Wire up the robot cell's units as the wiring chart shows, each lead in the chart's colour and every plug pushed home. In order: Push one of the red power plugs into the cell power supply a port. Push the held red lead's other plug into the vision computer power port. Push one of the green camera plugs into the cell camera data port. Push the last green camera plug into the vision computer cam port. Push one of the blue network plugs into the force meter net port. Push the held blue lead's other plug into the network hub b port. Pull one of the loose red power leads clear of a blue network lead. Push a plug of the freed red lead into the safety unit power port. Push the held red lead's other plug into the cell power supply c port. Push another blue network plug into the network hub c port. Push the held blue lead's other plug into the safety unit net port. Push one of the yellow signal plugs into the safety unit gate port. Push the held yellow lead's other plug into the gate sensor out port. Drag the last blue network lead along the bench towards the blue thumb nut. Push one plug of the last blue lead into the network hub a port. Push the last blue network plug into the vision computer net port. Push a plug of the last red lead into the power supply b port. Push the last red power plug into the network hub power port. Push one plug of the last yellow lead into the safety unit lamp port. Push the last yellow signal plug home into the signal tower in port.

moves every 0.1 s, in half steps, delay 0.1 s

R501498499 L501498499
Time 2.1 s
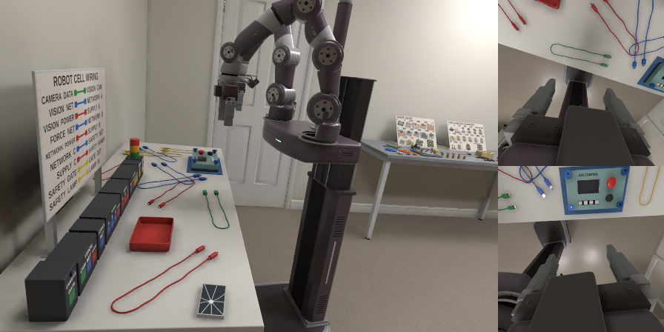C517 R490549645501600499472501596094e527445611 L483547528499600500473500596094e538449516

R500500489500492500500 L503502494500508500500
R497506473500480500492 L505508486500518500492
R491512445500458500500 L509516470500538500500
R485518419500436500486 L511524453500558500493
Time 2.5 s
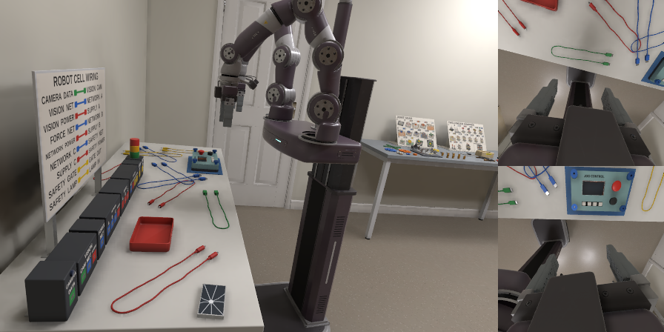C517 R489551640501600499457501590086e527445610 L484549526500600500488500599086e538449516

R483524397500420500500 L513530441500572500500
R481528388499412501494 L514532437500582500493
R479528386499410501500 L514534437500584500500
R479528386499410501494 L514536437500584500493
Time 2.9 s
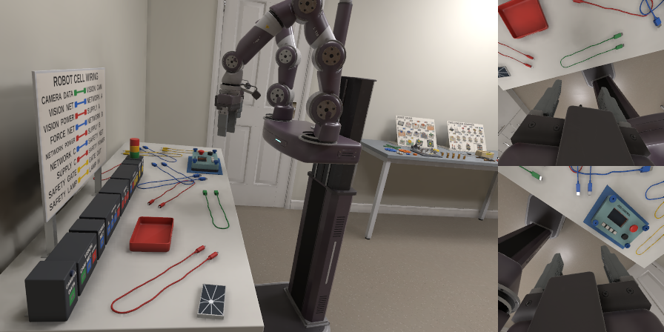C517 R485557617502600501412501547074e526445605 L487556513500600501545499589072e536450511

R478528385496408502500 L516536436500586500500
R478530385496408502494 L516536436499586501493
R479530383496410502500 L514536434499586501500
R481528385497410500494 L514534434499586501493
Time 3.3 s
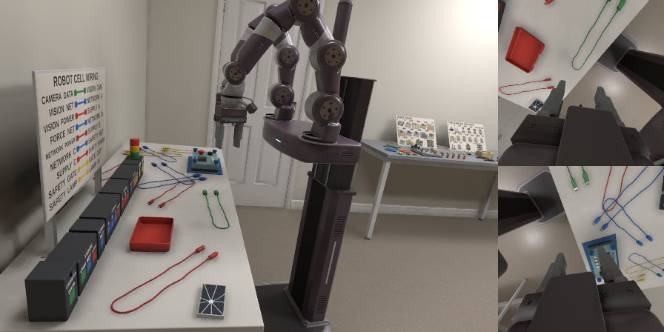C517 R480564593501600502402501481062e517448598 L490564499500600501590499544058e532453505

R481528385497410500500 L514534437499584501500
R481528385494408500494 L514534437499584501493
R479528386494408500500 L514536437499584501500
R481528388497410500494 L514536437499584501494
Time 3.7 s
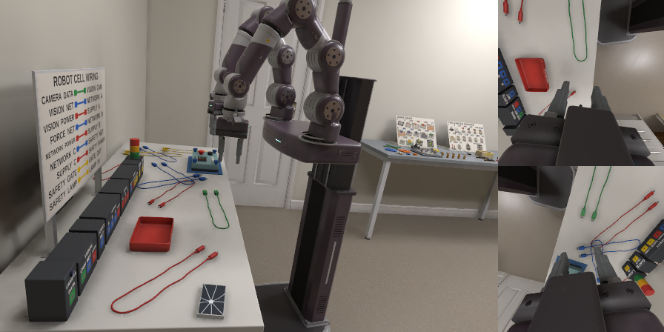C517 R475570569500600502437502423050e507453585 L492572485500600501598500481044e528457497

R481528388497410500500 L514532440499582501500
R481528388497410500494 L515530443497578503500
R481528390497412500500 L512526454497564500500
R483528395494416500500 L507516469497544500500
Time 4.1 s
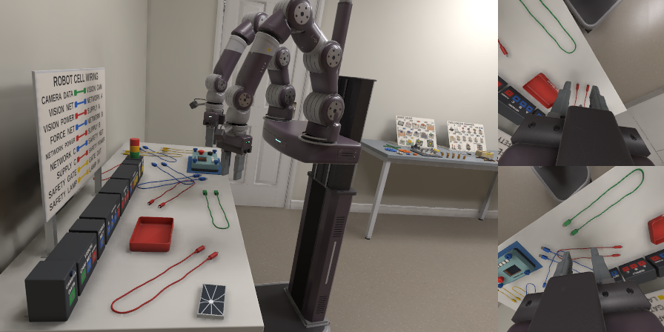C517 R471576544500600502498502400038e501462570 L495579473500600501573500432038e525461489

R485522416494430500500 L506508484499524501500
R490514442497452500500 L504502496499508501497
R496506469497474500500 L501498501497500500497
R498502490497490500497 L502496504499500499497
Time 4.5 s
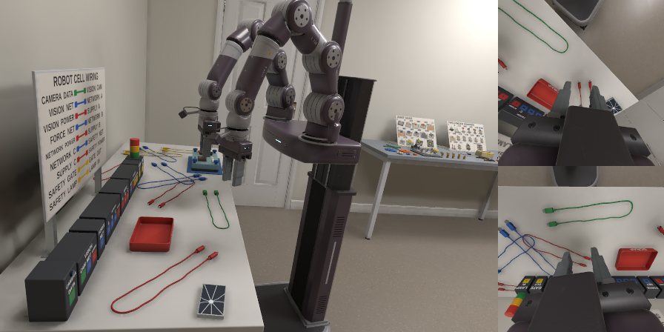C517 R469580531500600501536501407038e499468561 L496581470500600500565500424035e525462488

R500498500499498501497 L502498504500500500500
R500498503499500501500
L501498501
hold
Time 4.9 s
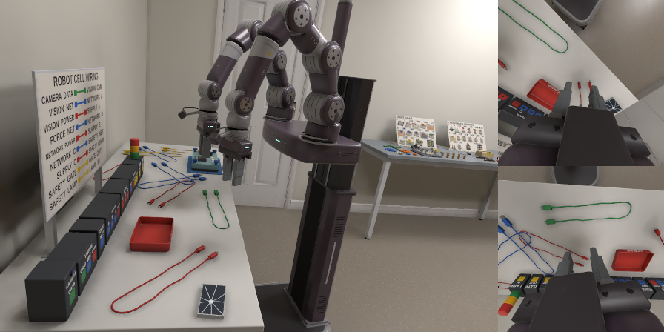C517 R469580530500600500537500407035e499468561 L496580470500600500565500424035e525462488

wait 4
R503496503 L502496504
hold
R502498504
hold
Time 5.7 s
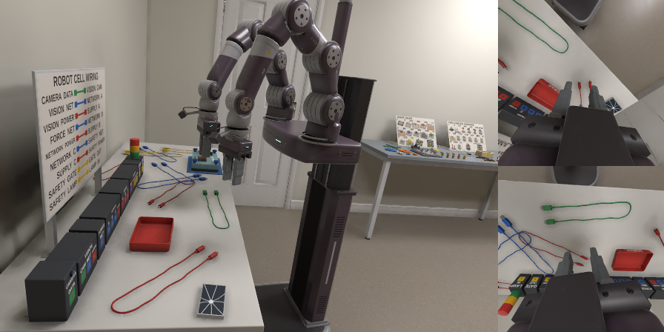C517 R469580531500600500537500407035e499468562 L496580471500600500565500424035e525462488

hold
B501501501
B507507510
B517517525
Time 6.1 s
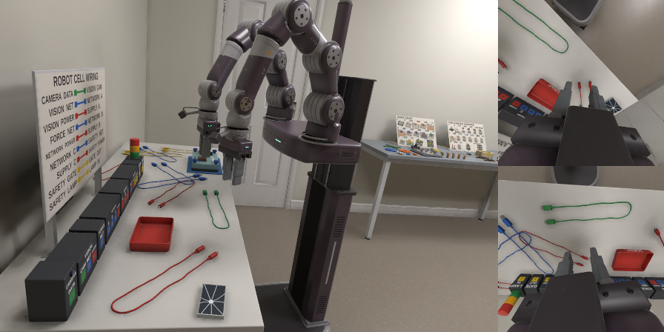C517 R469580530500600500537500407035e498468560 L496580470500600500566500424035e525462486

B527527539
B534535549
B537540555
B537541557
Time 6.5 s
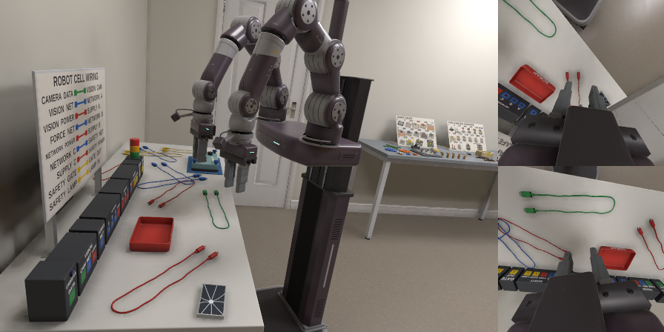C517 R465580503500600500549500413035e490468532 L499580446500600500574500433035e527462463

B534536551
B527528540
B518518527
B507508511
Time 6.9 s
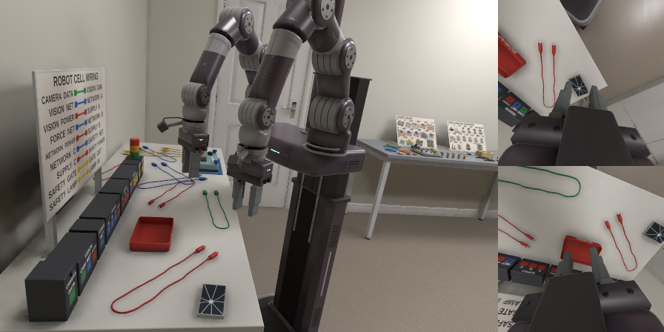C517 R466580470500600501560501420035e487467508 L508581420500600501583500444035e532462445

hold
hold
hold
hold
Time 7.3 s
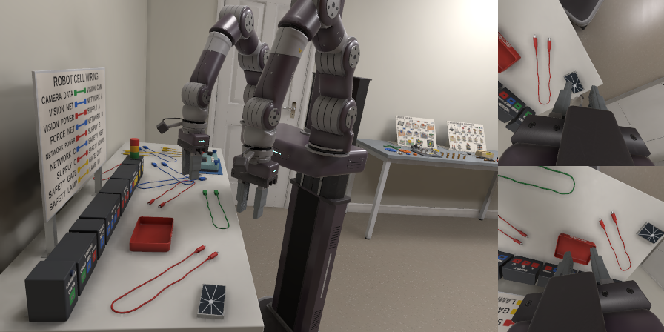C517 R466580470500600500561500421035e487468508 L509580420500600500584500445035e532462444

hold
hold
hold
R502500504 L500500506
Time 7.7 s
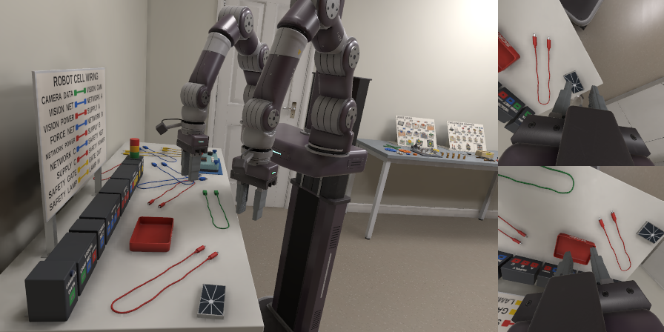C517 R466580469500600500561500421035e487468507 L508580419500600500584500445035e532462444

R504510496500496500500 L495512512
R509524487500492500500 L489528517
R516544474500486500500 L483552530
R524562462500480500500 L476566541
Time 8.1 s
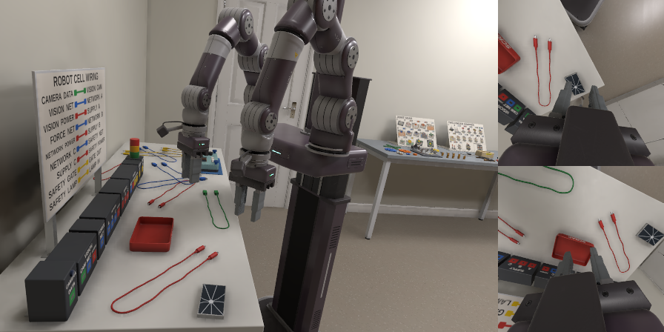C517 R467584467500600500564500423035e486472503 L507585421500600500584500445035e527466442

R529576456500474500500 L480556536
R532582453497472500500 L487538526
R532580456497474500500 L495518514
R527576462497478500500 L500504508
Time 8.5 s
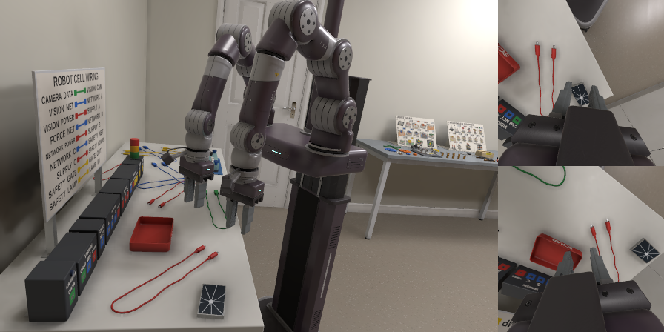C517 R473601457500600501577500437035e488487492 L503596428500600500584500445035e520473442

R519568474497484500500
R511556485497490500500
R504540493
R501522499
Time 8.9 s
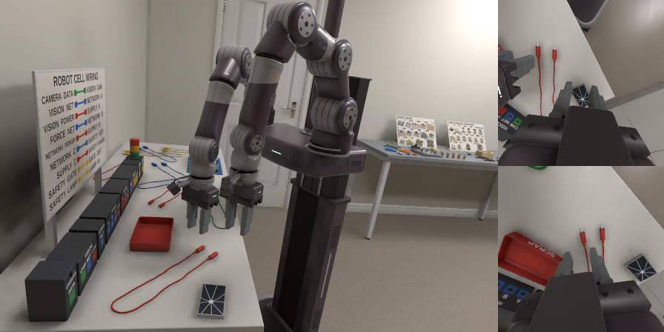C517 R477616452500600501584500445035e489499486 L503596428500600500584500445035e520473442

R501508501
hold
hold
R500498503
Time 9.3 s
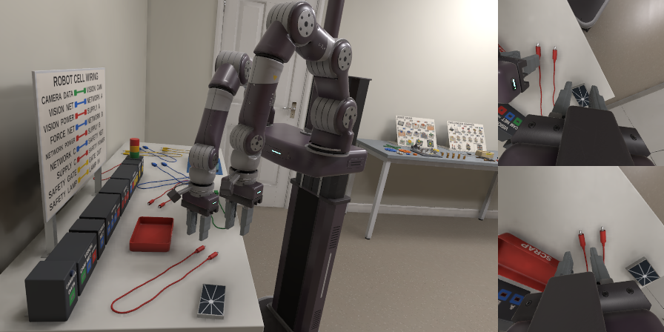C517 R477617452500600500584500445035e489500486 L503596428500600500584500445035e520473442

R500500503
R503510503
R506524503
R507536504
R507542504
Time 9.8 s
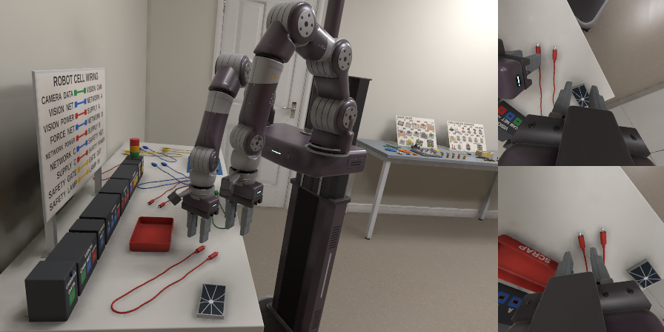C517 R478621452500600500584500445035e489504485 L503596428500600500584500445035e520473442

R506536503
R503528503
R503520503
R501512501
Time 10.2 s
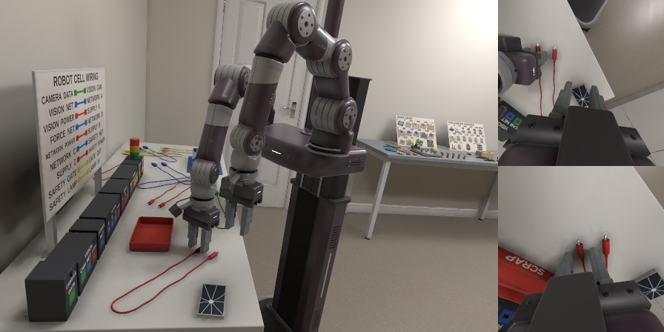C517 R478629452500600500584500445035e489510484 L503596428500600500584500445035e520473442

R500504503
R500500503
hold
R501498501500502500465
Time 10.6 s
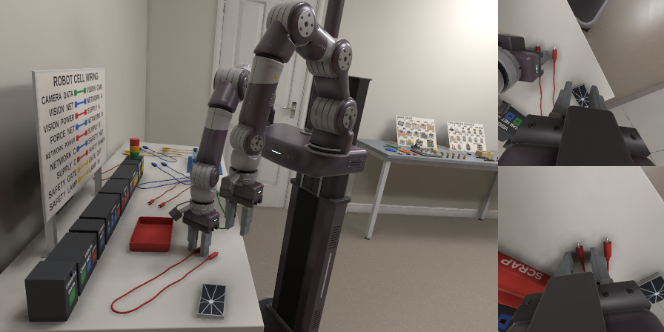C517 R479630452500600500584500445035e489511483 L503596428500600500584500445035e520473442

hold
R500498503
hold
hold
hold
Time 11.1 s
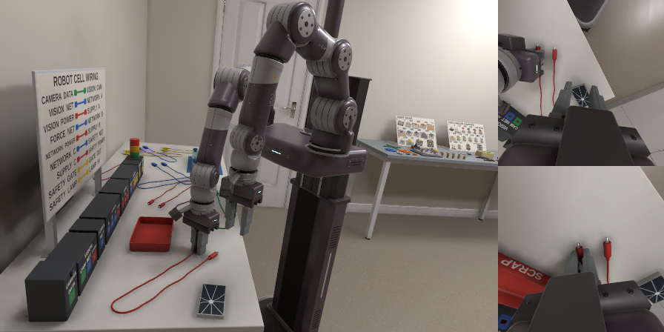C517 R479630452500600500583500445011e489511483 L503596428500600500584500445035e520473442

R500486503
R499474504 L500500503
R489458506500502500500 L493506510
R477446514500506500500 L485516522
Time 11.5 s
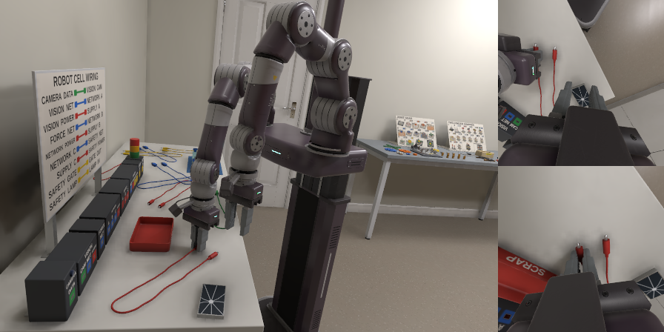C517 R478625452500600500583500444011e488506485 L502597429500600500584500445035e519474442

R454440523500512500500 L472530537
R436442534500518500500 L463544550
R428446537500520500500 L456552557
R431452537501520501500 L456556557499500501500
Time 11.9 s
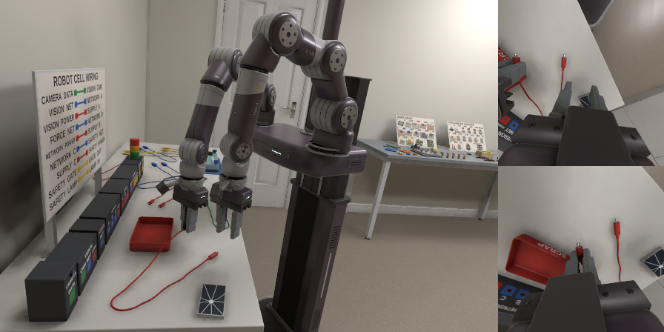C517 R464612459500600499575499433011e481495491 L493608439501600500584500445035e510482447

R447464528501516501500 L464554548
R468476517501510501500 L476548535
R486488509 L488536519
L496522507
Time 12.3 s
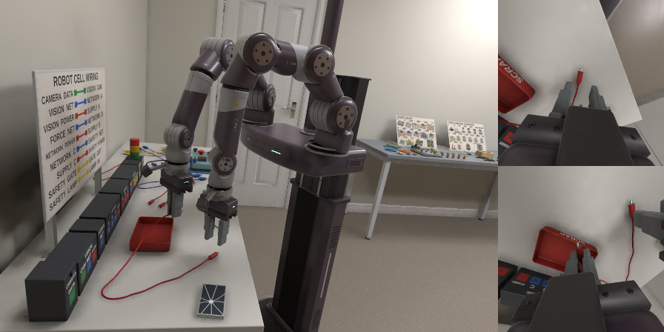C517 R457608462500600500570500429011e477491495 L488617445500600500584500445035e502492451

L500510503
hold
hold
hold
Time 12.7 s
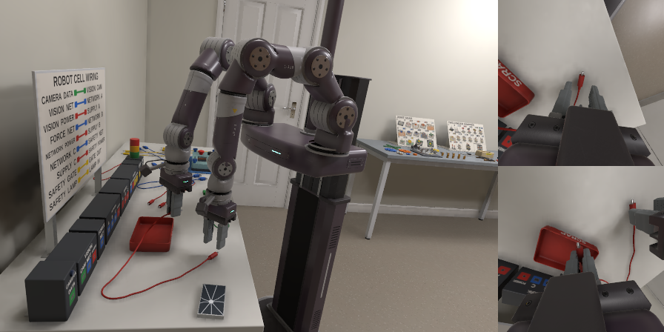C517 R457608462500600500570500429011e477492495 L488619446500600500584500445035e501493451

L499508499
L497518497
L496528496
L496532496
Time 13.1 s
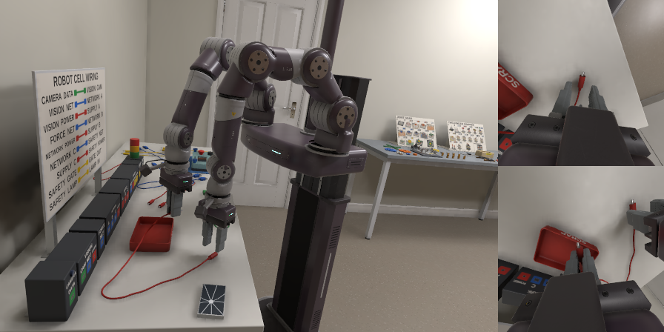C517 R457608462500600500570500429011e477492495 L487624445500600500584500445035e500497450

L499530499500500500500
L500524500
L500516500
L501510501
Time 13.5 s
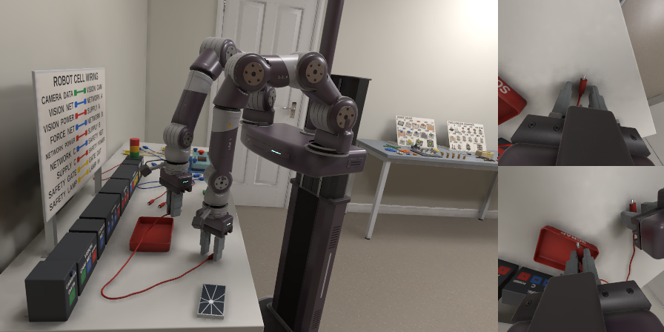C517 R457608462500600500570500429011e477492495 L487628444500600500584500445035e498502449

hold
hold
L501498501500500500465
hold
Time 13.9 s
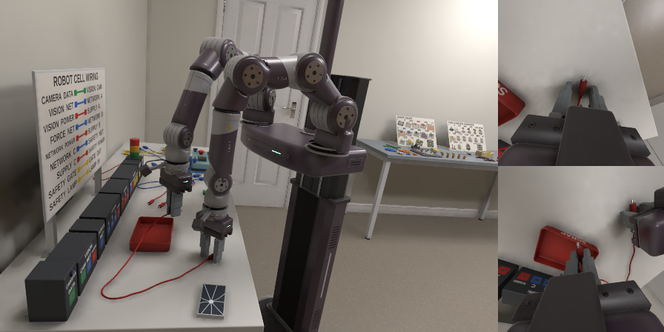C517 R457608462500600500570500429011e477492495 L487629444500600500584500445026e498503449

hold
hold
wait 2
R499494507500510500500 L501488501
R498486511499522499500 L501474501
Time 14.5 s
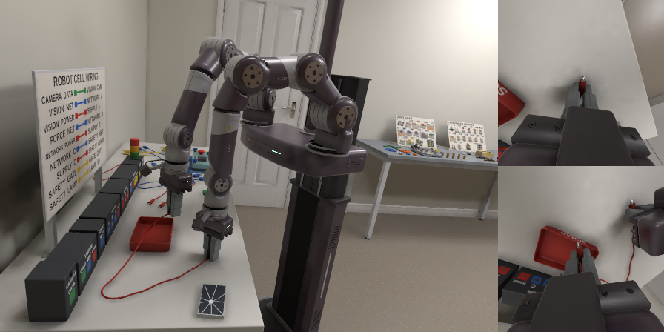C517 R457607462500600500568500427011e477491495 L487628444500600500584500445011e498502449

R497478521499540499500 L501456501
R497470530500558500500 L503438500500496500500
R496462537501572499500 L505426494500486500500
R495456541501582499500 L509422484501472499500
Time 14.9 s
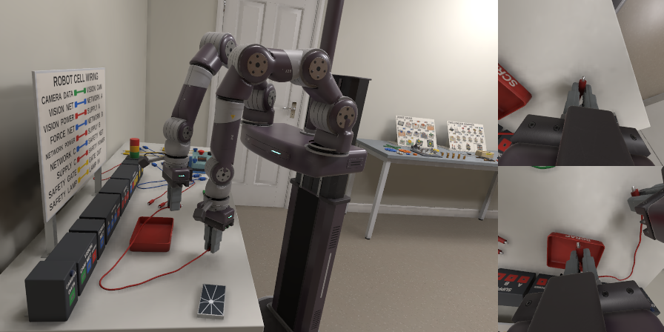C517 R456602467500600499540499409011e476485500 L487618444499600500585501447011e503491450

R493454546501588499500 L517426470500454497500
R493454546501590499500 L521432457500436497500
R493454543501588499500 L526438448500422500500
R492454544501588499500 L529440442500414500500
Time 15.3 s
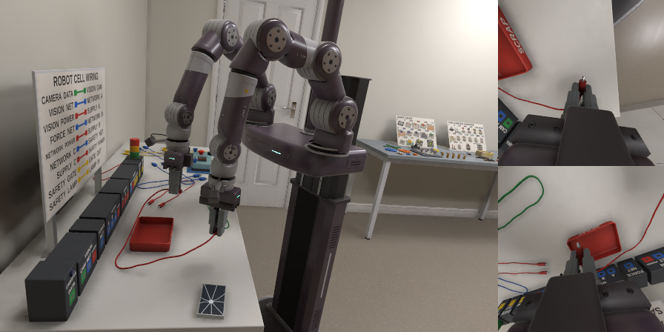C517 R455593476500600499475499403011e477475508 L491603436499600500599501483011e512478446

R492454544500590500500 L530442441499412499500
R492454544500590500500 L529442442500412497500
R495454544501588499500 L529442442500410497500
R496454543501588499500 L530444441499410499500
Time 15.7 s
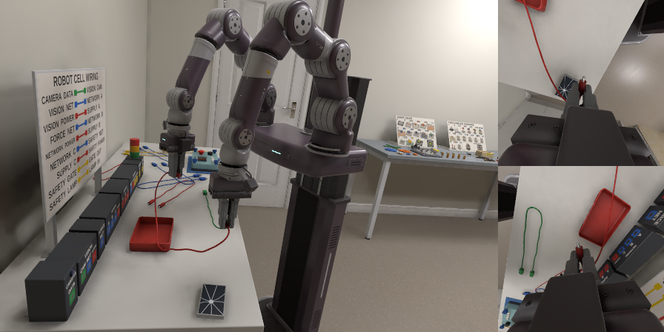C517 R453583485500600499420499440011e478466516 L497590423499600500588501547011e523469442

R503460532501590499500 L533444441499410499500
R514466521500590497500 L534444442500410497500
R527474503500588497500 L539452443500412497500
R538480488501588499500 L547460446499412499500
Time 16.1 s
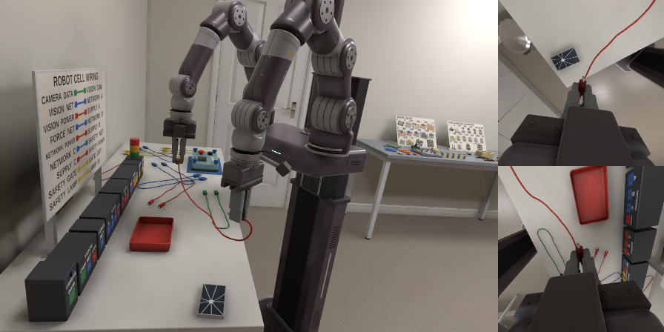C517 R454575491500600499400500503011e482461522 L504578411499600500540500592011e532464440

R549486477500588500500 L557468449499410499500
R553488472499588499500 L563476455500412500500
R548490474497578497500 L562484462501422499500
R539492479497566497500 L555488469500434497500
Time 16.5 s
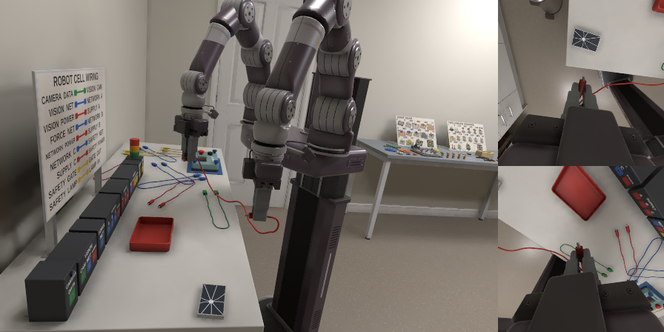C517 R465572485499600500427500568011e489459520 L518572399499600500470499595011e540461437

R528496485499548499500 L539492479499452499500
R518496492499530499500 L525494488499470499500
R510496498499514499500 L513496495499486499500
hold
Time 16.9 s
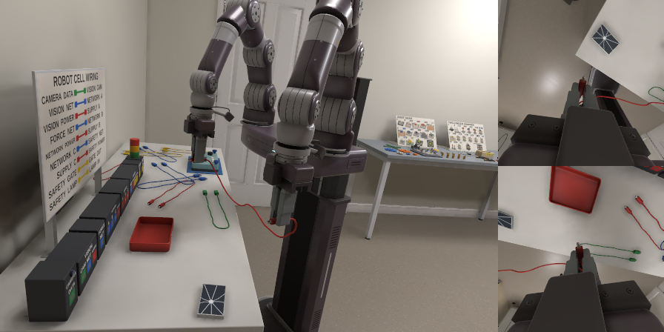C517 R470571482500600500446500584011e491458519 L524571396500600500448500585011e544461436

hold
R500500503500500500500
hold
hold
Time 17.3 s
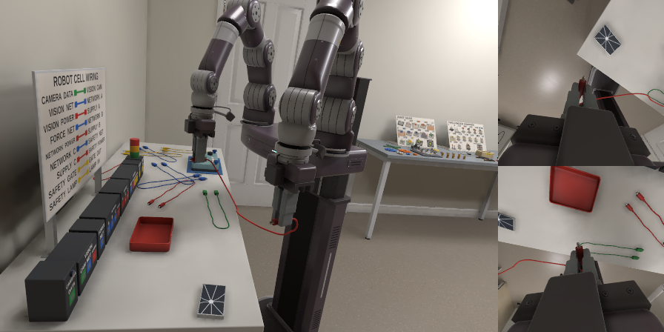C517 R470572482500600500447500585011e491459519 L524571396500600500447500585011e544461436

hold
hold
B500500499
B503500492
B507498477
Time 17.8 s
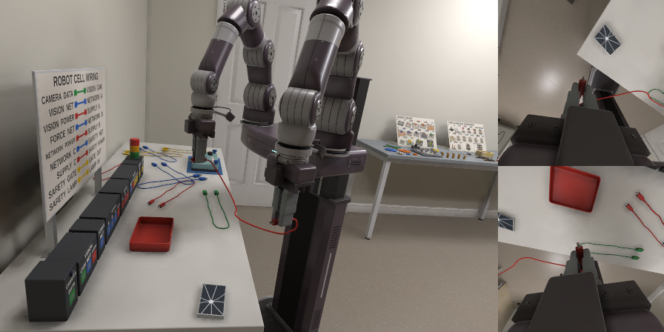C517 R470571483500600500447500585011e490459519 L524571396500600500448500585011e542461436

B512497461
B516496448
B519494439
B521493432
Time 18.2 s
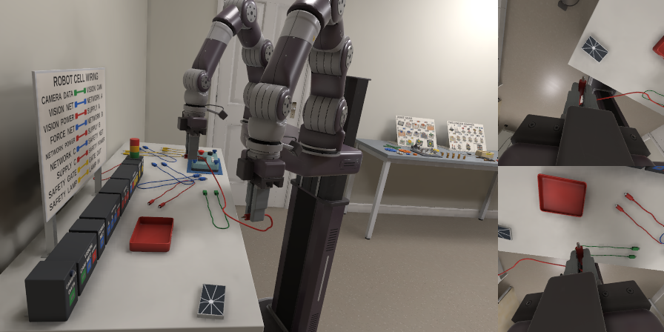C517 R459571492500600500458500591011e484459527 L502571398500600500459500591011e523461436

B522494430
B521494433
B518495441
B515496451
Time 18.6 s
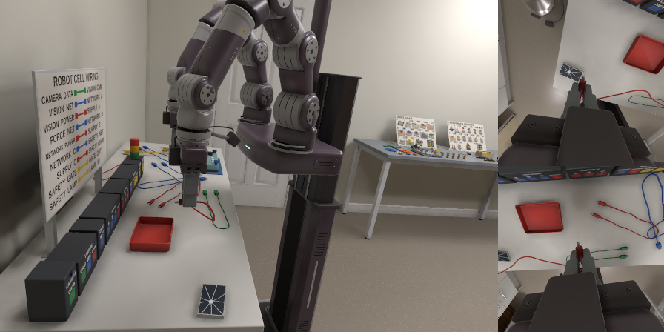C517 R445572509500600500478500597011e477459538 L468572409500600500478500598011e497461441

B511497464
B506498481
hold
hold
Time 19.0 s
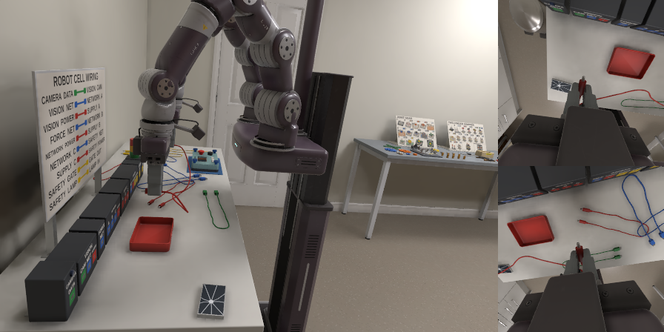C517 R440572517500600499486501599011e475458542 L454571416500600500487500599011e489460445

hold
hold
hold
hold
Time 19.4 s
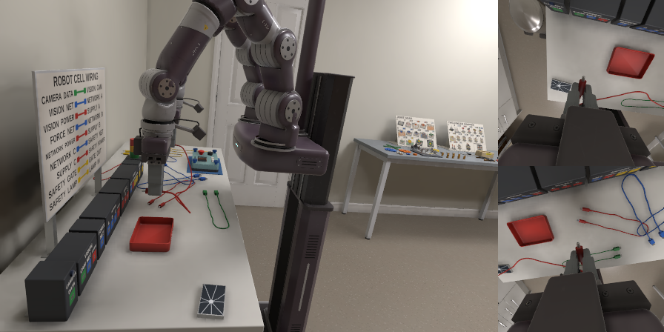C517 R440571517500600500486500599011e475459542 L454571416500600500487500599011e489461444

hold
hold
R496512496 L495512506
R487532488 L483530509
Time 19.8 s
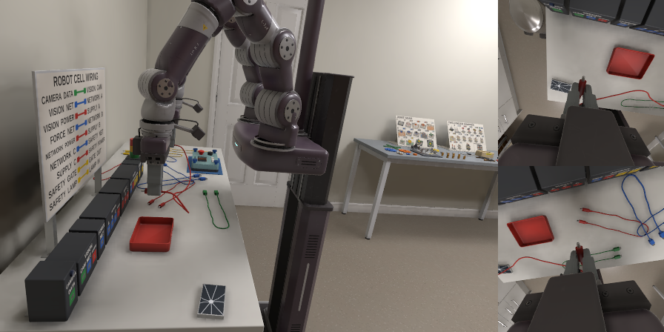C517 R440572517500600500486500599011e474459541 L454572416499600500487500599011e488461444

R473558476 L469556513
R463578466 L457578517
R457590461 L451590521
R454596458 L449596523
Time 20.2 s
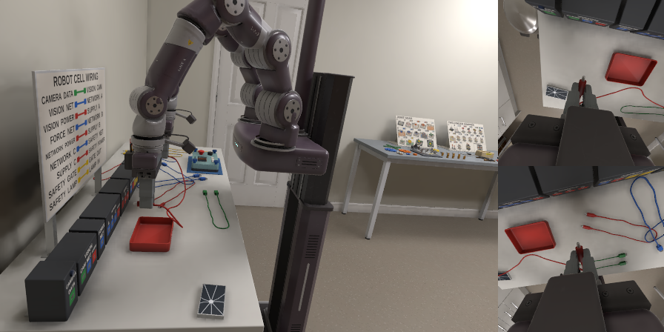C517 R434586511501600500486500599011e463473532 L446586418501600500487500599011e476473441

R457596458 L449596523
R460594461 L451592521500498503500
R463584469 L458582516
R468574479 L465572511
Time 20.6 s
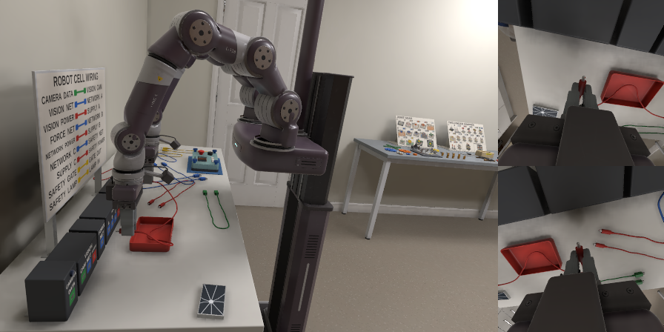C517 R424607502501600501486500599011e453493524 L435607422501600500486500599011e464490439

R474558490 L472556507
R480546495 L479544502499500501500
R487532499 L489528500
R492518500 L494516500
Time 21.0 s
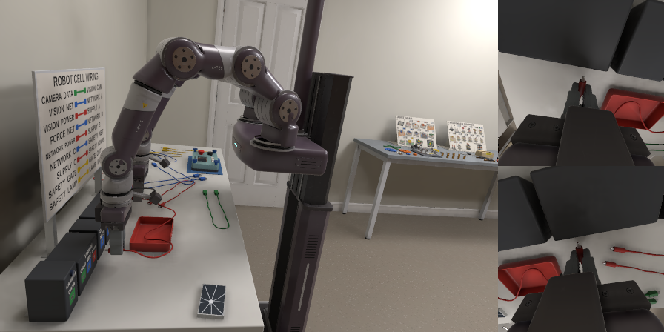C517 R419619499500600500486500599011e450504522 L429619423501600500486500599011e459501439

R497506500 L497506500
R501500501
hold
L502498504
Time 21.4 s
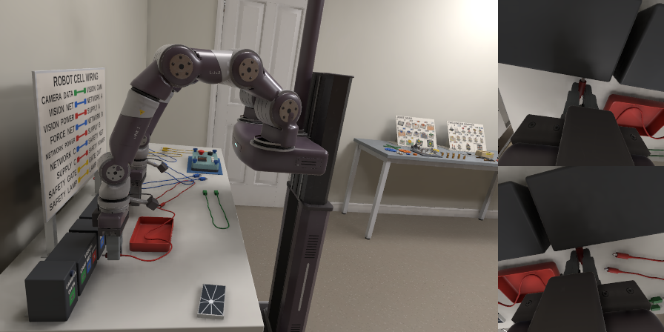C517 R418621499500600500486500599011e449505522 L428620423500600500486500599011e459502439

R500500503 L500498503
R499502501501500499500 L497500500
R496504502 L492502500
R492506500501500499500 L487502499
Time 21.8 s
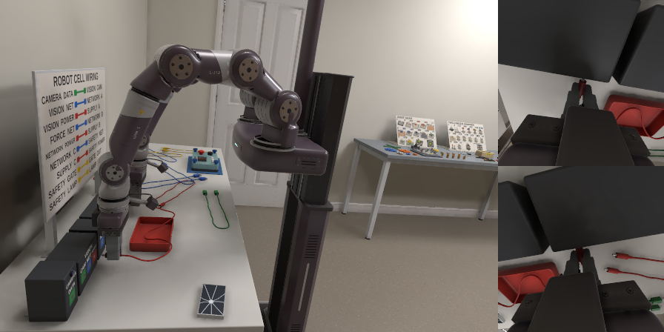C517 R418621499501600500486500599011e449507522 L428621423500600500486500599011e458503439

R490506499 L484502499
R489504500 L484500499
R486500501 L486498501
R489500500 L487496499
